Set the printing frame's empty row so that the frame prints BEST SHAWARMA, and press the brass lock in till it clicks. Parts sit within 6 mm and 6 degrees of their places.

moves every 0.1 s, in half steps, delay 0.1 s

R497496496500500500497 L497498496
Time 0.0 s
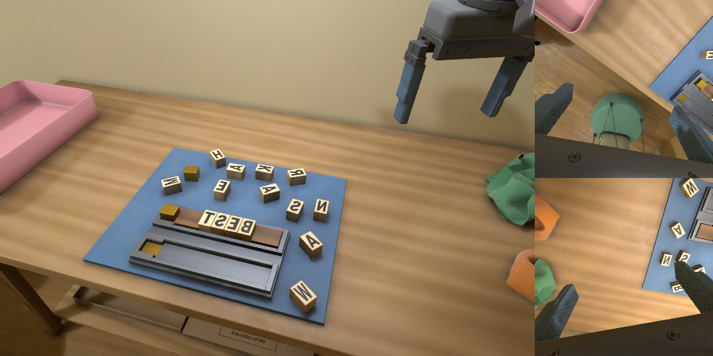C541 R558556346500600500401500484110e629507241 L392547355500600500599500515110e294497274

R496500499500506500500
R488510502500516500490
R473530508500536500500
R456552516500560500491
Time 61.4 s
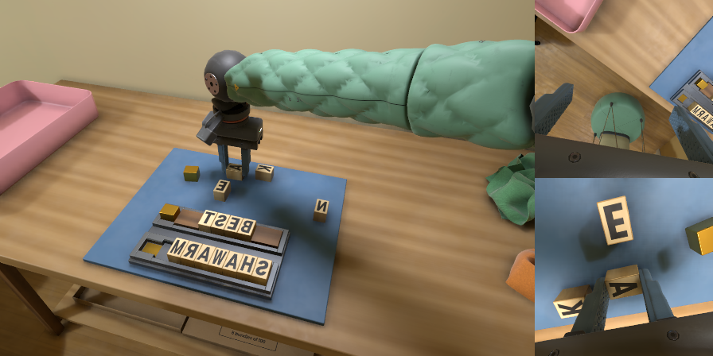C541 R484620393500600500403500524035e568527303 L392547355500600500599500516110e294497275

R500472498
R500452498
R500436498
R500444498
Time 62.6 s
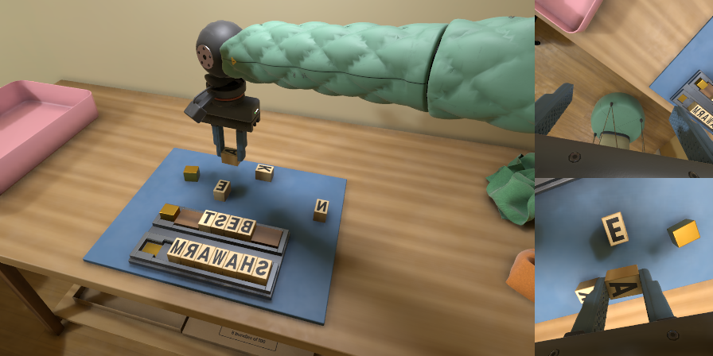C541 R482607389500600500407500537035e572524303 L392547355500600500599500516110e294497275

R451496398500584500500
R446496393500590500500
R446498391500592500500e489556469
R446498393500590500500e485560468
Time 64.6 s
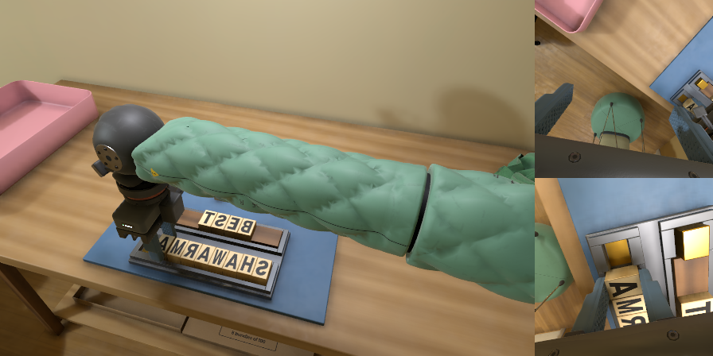C541 R459617339500600500526500597035e572550282 L392547355500600500599500516110e294497275

hold
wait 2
R500496498500500500512
hold
hold
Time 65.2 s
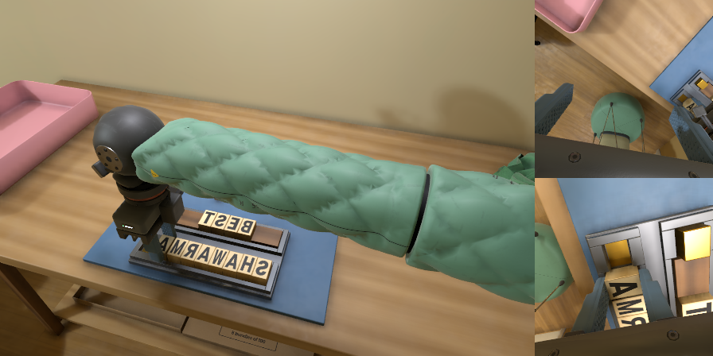C541 R459617339500600500526500597035e571550282 L392547355500600500599500516110e294497275

hold
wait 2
R500492498
R502484498
R502472500
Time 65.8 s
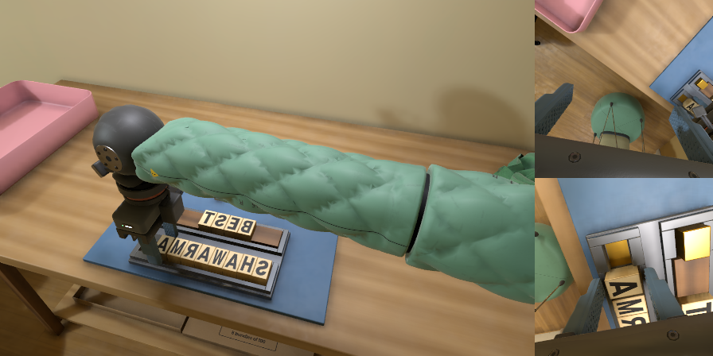C541 R459616339500600500526500597047e571550282 L392547355500600500599500516110e294497275

R501460504
R501460518500498500496
R502470540500496500500
R504482566500492500500
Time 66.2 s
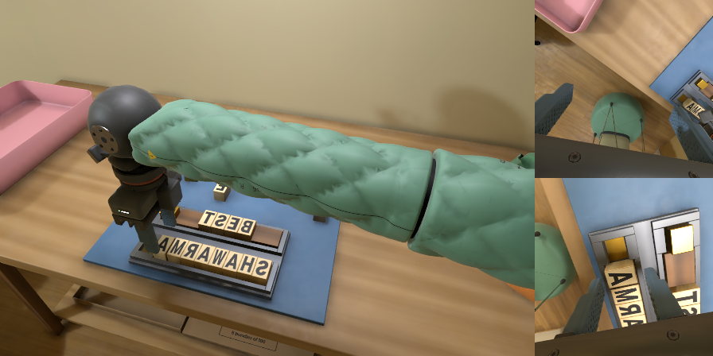C541 R459610341500600500525500597047e572548284 L392547355500600500599500516110e294497275

R504492586500490500500
R504496600500488500500
R503498603500488500500
R505498604502488500500e446488544
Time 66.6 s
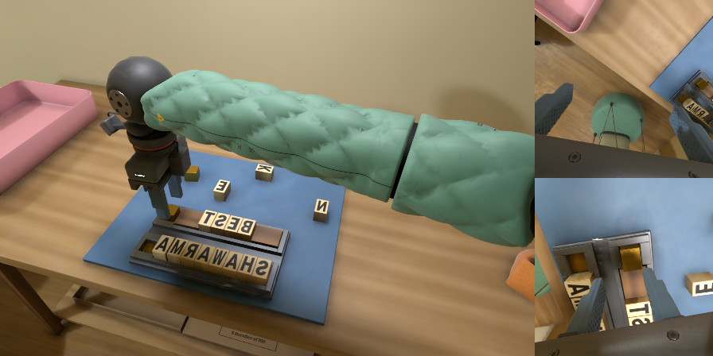C541 R459608358500600499519501598043e567544291 L392547355500600500599500516110e294497275

R503502603502488500500
R504506596502490500500
R503506592502490500500
R504508572502492500500
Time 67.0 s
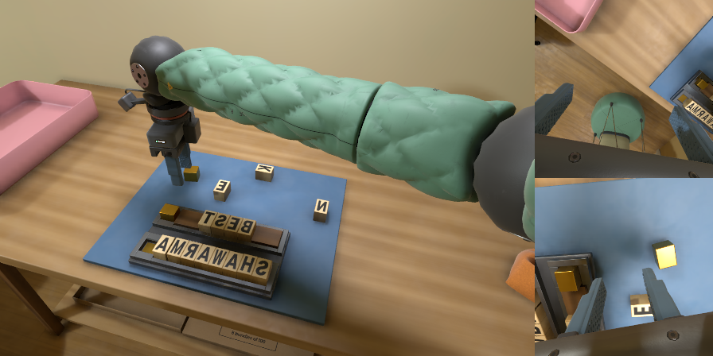C541 R460609377500600499511501599043e558541300 L392547355500600500599500516110e294497275

R503504546502494500500
R503502522
hold
hold
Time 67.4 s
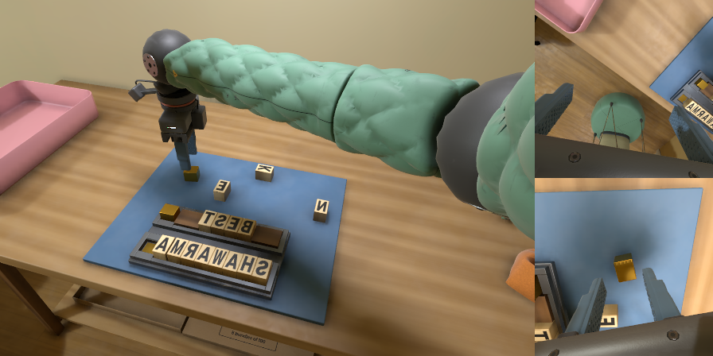C541 R461611391500600500506500600043e552538304 L392547355500600500599500515110e294497275

hold
hold
R500508498
R500518498
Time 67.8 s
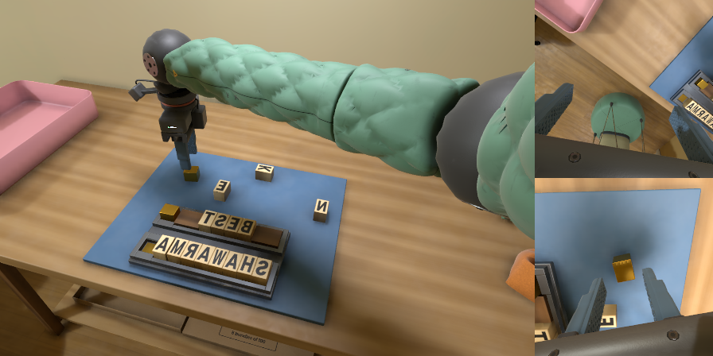C541 R461611391500600500506500600043e552538304 L392547355500600500599500516110e294497275

R502530498
R502534498
R502530498
R502518498
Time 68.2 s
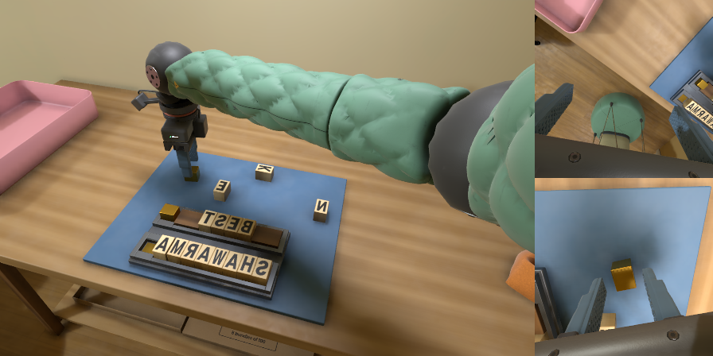C541 R461617391500600500506500600043e551540303 L392547355500600500599500516110e294497275

R500506498
R500500498
hold
R502496498500500500466
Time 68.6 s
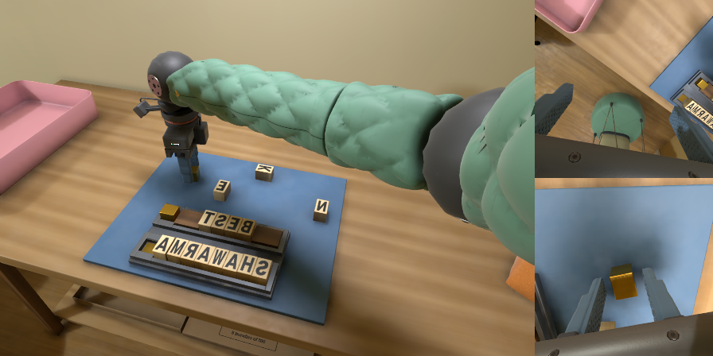C541 R461620391500600500506500600043e550541303 L392547355500600500599500516110e294497275

hold
hold
hold
hold
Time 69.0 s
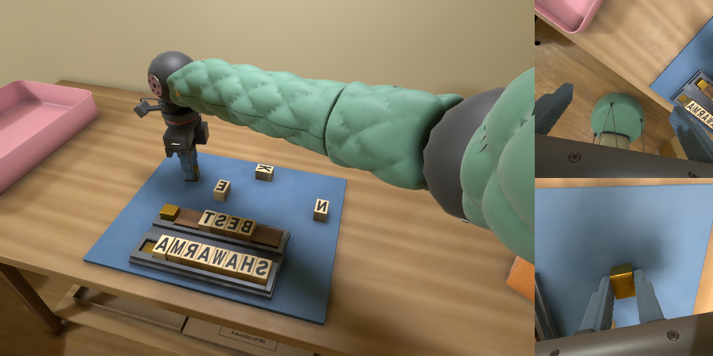C541 R461620391500600500506500600023e550541303 L392547355500600500599500516110e294497275

R500486498
R500472498
R500450500
R502436498e495488511
R502444498
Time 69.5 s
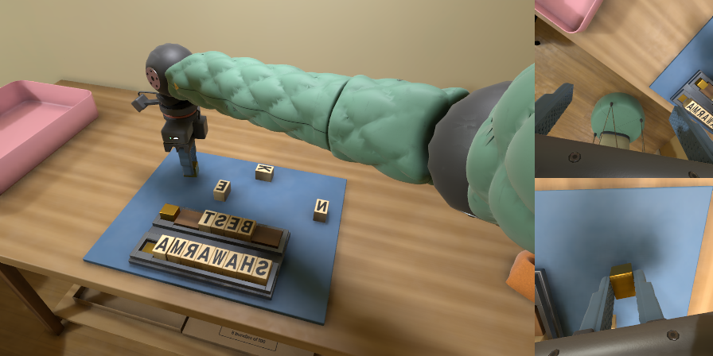C541 R461615391500600500506500600023e551539304 L392547355500600500599500516110e294497275

R499462496
R500478498
hold
hold
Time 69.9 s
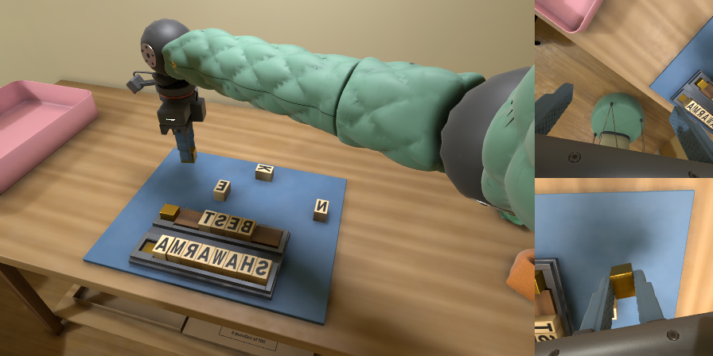C541 R461607391500600500506500600023e553537304 L392547355500600500599500516110e294497275

hold
R498496486500502500500
R495496468500504500500
R489496439500506500500
